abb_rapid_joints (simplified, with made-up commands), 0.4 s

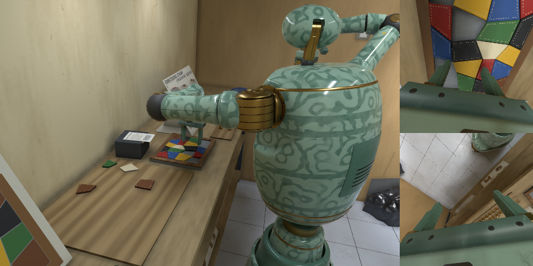R joints 29 134 -3 129 164 -96 55, 307 -363 311, 0 0 -100, 0 100 0, 110. L joints 90 25 -92 91 112 -102 37, 516 100 42, 0 0 -100, 87 49 0, 65. Torso joints 277. Base. Camera -384 827 585, 69 -60 -40, -64 -77 4
T_ROB_R: MoveAbsJ [29.3,133.8,-2.6,128.5,164.1,-95.9,54.6], v10, fine, tool0;
T_ROB_R: g_MoveTo 110.0;
T_ROB_L: MoveAbsJ [89.9,25.3,-91.5,90.6,112.2,-101.7,36.6], v10, fine, tool0;
T_ROB_L: g_MoveTo 64.8;
Set_torso [277.4];
Set_base [0.0,0.0,0.0];

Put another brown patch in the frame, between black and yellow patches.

T_ROB_L: MoveAbsJ [91.9,36.9,-90.5,97.9,115.1,-103.4,33.3], v200, fine, tool0;
